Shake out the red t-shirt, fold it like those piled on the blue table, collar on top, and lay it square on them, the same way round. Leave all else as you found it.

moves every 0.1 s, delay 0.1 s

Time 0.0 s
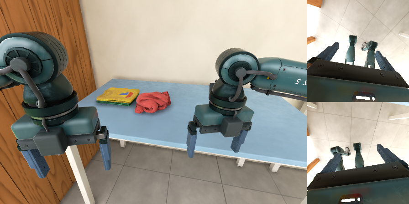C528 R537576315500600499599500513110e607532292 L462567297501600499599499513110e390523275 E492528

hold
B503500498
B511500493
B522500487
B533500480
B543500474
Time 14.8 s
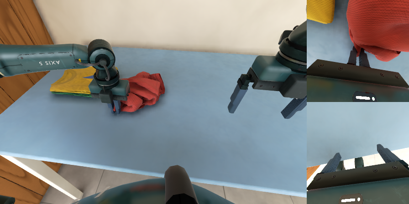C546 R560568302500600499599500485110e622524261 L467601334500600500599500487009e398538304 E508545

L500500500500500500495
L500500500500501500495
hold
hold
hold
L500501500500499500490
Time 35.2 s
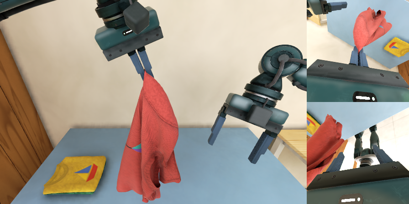C529 R545572310464590475589525462088e618537275 L498531329532591527408537488003e413507291 E500528

R496496502490510510500
R495496502490510511495
R495496502490510511500
R496496502489511510496
R496495502490511510500
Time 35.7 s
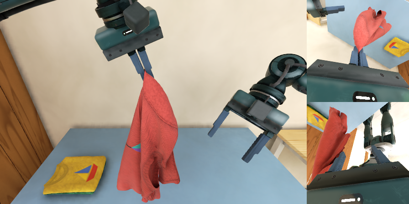C529 R542569311442574468574532440076e621541272 L498531329532591527408537488003e413507291 E500528

R495496502490510510496e506504491
R495496502490510510500
R496496502490510510496
R496496502490510510500
R496495502490511510495
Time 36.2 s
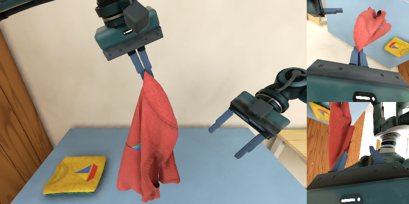C529 R540567313423555469553530421067e623544268 L498531329532591527408537488003e413507291 E500528

R495495501490511510500
R495496501490510511496
R496496502490510511500
R496496503490511510496
R495496502490511510500
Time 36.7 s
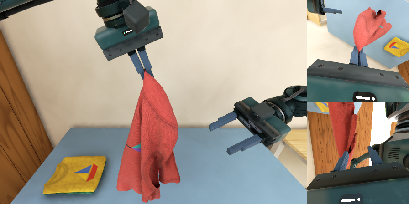C529 R538564314408533478530522407055e626548262 L498531329532591527408537488003e413507290 E500528

R495496501490510510495
R496496502490510510500
R496496502490510510496
R496496501490510511500
R496496502491510510500
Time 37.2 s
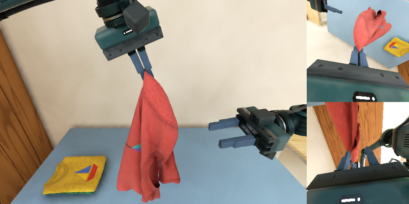C529 R535562315401509495506505400045e629552255 L498531329532591527408537488003e413507291 E500528

R498498501494506505500
R499499500498502502500
hold
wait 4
R500500499
hold
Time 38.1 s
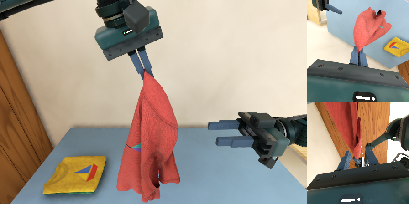C529 R534561315400503500500500400045e630552253 L498531329532591527408536488003e413507291 E500528

hold
hold
R485501498
R472502496500500500497
R469502496e494499517
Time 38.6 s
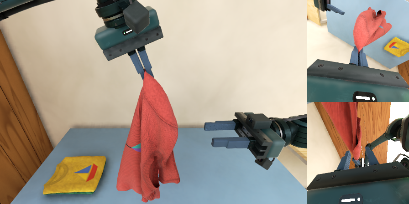C529 R530561314400503500500500400045e629552254 L498531329532591527408536488003e413507291 E500528

R473502497500500500496e494498516
R477501497e494501514
R480502497e495504511
R484501497
R487500498
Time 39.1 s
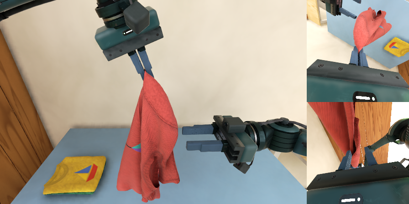C529 R516563313400503500500500400040e626554262 L498531329532591527408536488003e413507291 E500528

R489500498
R491500498
R492500497
R491500496
R491500495
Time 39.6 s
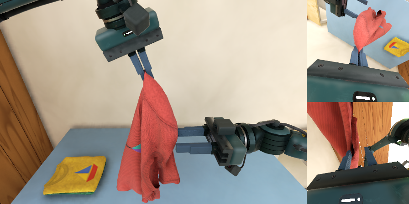C529 R510563311400503500500500400040e624555266 L498531329532591527408536488003e413507291 E500528

R493500495
R496500497
hold
hold
hold
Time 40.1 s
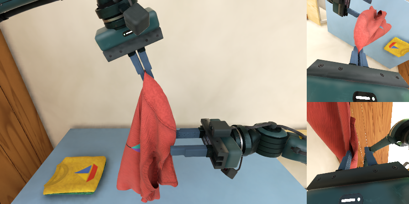C529 R508563310400503500500500400040e624555267 L498531329532591527408536488003e413507291 E500528

hold
hold
hold
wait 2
R498500499500500500485
R497500499500500500460
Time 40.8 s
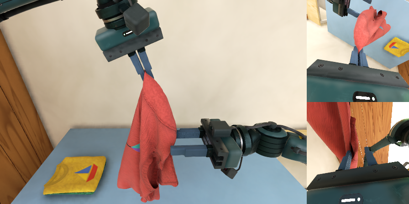C529 R508563310400503500500500400040e624555267 L498531329532591527408536488003e413507291 E500528

R498500499
hold
hold
hold
hold
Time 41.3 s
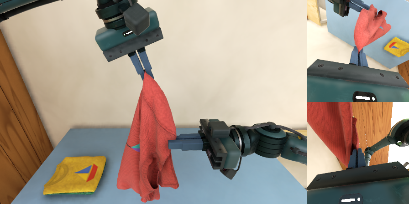C529 R507563309400503500500500400003e624555267 L498531329532591527408536488003e413507291 E500528

hold
hold
hold
hold
hold
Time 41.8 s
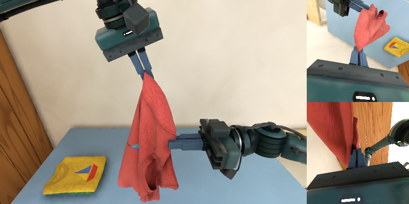C529 R507563309400503500500500400002e624555267 L498531329532591527408536488003e413507291 E500528

hold
hold
hold
hold
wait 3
R512485502500500495500
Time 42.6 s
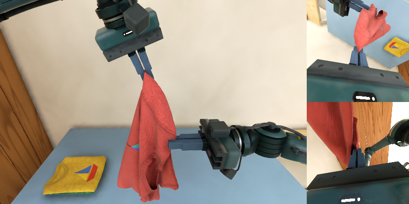C529 R507563309400503500500500400002e624555267 L498531329532591527408536488003e413507291 E500528

R524470504500500491500
R527467504500500489500
R524470503500500490500
R521473504500500490500
R519475504500500490500
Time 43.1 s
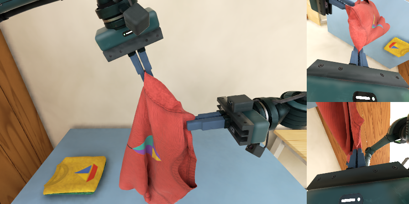C529 R519548311402520500500500400002e627543260 L498531329532591527408537488003e413507291 E500528

R517478503500500490500e499484497
R514481503500500489500e498483499 L500500500500500500517
R510484503500500489500
R507487504500500490500 L500499500500500500535
R506490503500500491500
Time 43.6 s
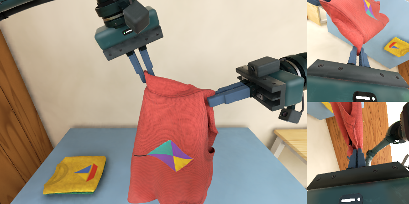C529 R527537313407538500500500400002e626535259 L498531329532591527408536488013e413507291 E500528

R505492503500501492500 L499500500500501500519
R503494503500501493500 L494498499502503499500
R501495503501499493500 L487494498503505497500
R500495502504494493500 L477489497504507496500
R499496502508489494500 L469486496505507496500
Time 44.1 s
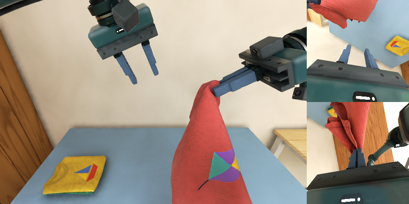C529 R529533315415553499502501400002e623528264 L494529328537589528408539495041e406509288 E500528

R499496502509486495500 L466485495504507496500e469507483
R499496502509486495500 L467486496504507497503
R499496503509486495500 L472489497505507497500
R500496502509487495500 L479493498504506497500
R500498501506492497500 L489496499502504498500
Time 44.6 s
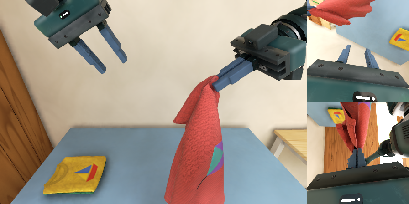C529 R529531316422561489525515404002e618525270 L478522326546584530411545509044e393514282 E500528

hold
R501500500500500500500
hold
hold
hold
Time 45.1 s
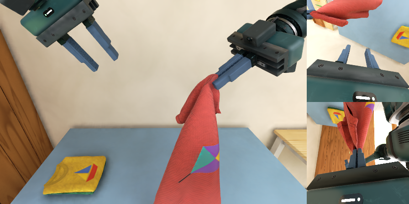C529 R529531316425564487532519407002e616524272 L475521326548582530413547513044e391515280 E500528

hold
hold
hold
hold
hold
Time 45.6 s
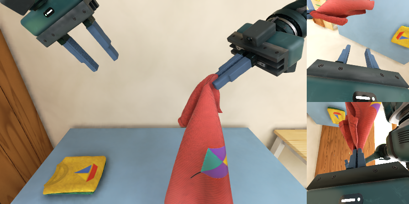C529 R529531316425564487532519407002e616524272 L475521326548582530413547513044e391515280 E500528

hold
hold
hold
hold
hold
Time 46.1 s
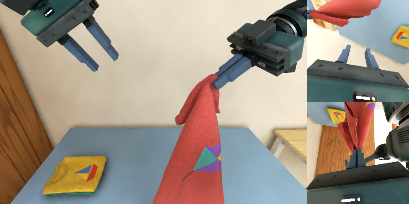C529 R529531316425564487532519407002e616524272 L475521326548582530413547513044e391515280 E500528

hold
hold
hold
hold
hold
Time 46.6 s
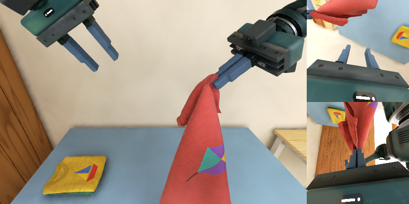C529 R529531316425564487532519407002e616524272 L475521326548582530413547513044e391515280 E500528

hold
hold
hold
hold
hold
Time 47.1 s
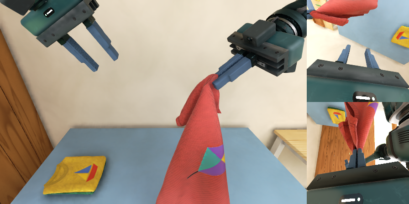C529 R529531316425564487532519407002e616524272 L475521326548582530413547513044e391515280 E500528

hold
hold
hold
hold
hold
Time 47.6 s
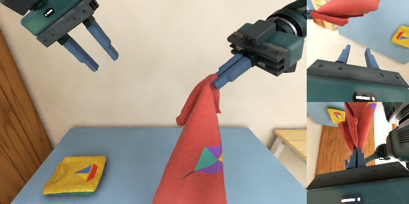C529 R529531316425564487532519407002e616524272 L475521326548582530413547513044e391515280 E500528

hold
hold
hold
hold
hold
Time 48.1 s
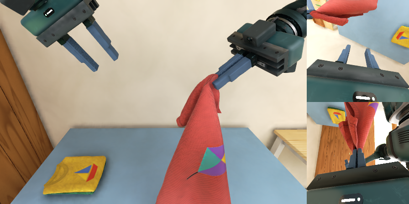C529 R529531316425564487532519407002e616524272 L475521326548582530413547513044e391515280 E500528

hold
hold
hold
hold
hold
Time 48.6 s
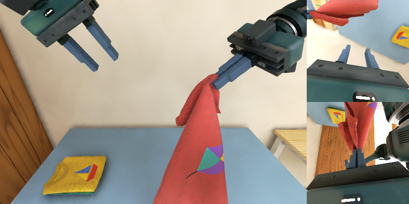C529 R529531316425564487532519407002e616524272 L475521326548582530413547513044e391515280 E500528

hold
hold
hold
hold
hold
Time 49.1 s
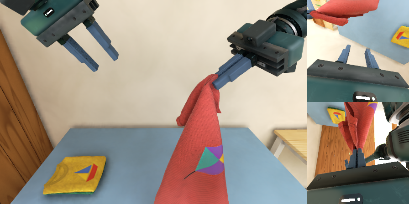C529 R529531316425564487532519407002e616524272 L475521326548582530413547513044e391515280 E500528

hold
R500498501504494498500 L497501500504505497500
R499496502508488495500 L494501500508510494500
R497496503509486494500e486488511 L492503501509512493500
R498496503509486495500 L493504501509512493500
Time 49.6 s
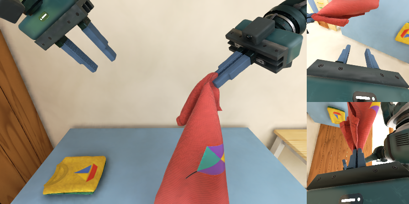C529 R529530317428568484541523412002e614523275 L474521326554578531416550523044e387519279 E500528

R500497502510486495500 L495505500510512493500
R500497502510487494500 L496506501510512494503
R498496502509487494500 L495507502509512494500
R497496502509486495500 L495509502509512493500
R498497502509486495500 L496511502509512493500
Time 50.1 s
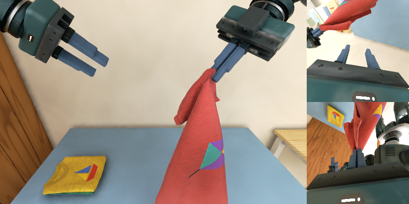C529 R528528318442579480567532433002e605517281 L471524327572562529433553552047e378532274 E500528

R499497503509487494500 L496511502509512493500
R498496502509487494500 L496513502509512493500
R497497502510486495500 L496515503509512494500
R497497502510486495500 L497516503509512494500
R497497502509486495500e488490503 L497517504509512493500
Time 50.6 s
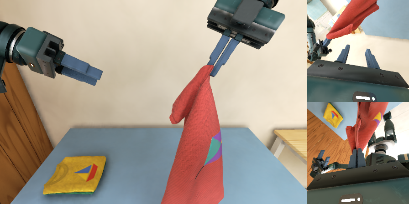C529 R527526320456588481585534460002e598513285 L468531329586547521455550574047e374543270 E500528

R497497502509487495500 L497519504509513493500
R496498502509487494500 L497520504510513493500
R496498502509486494500 L498522505510512493500
R496498503509486495500 L498524505509512493500
R496498502510487495500 L498526505509513494500
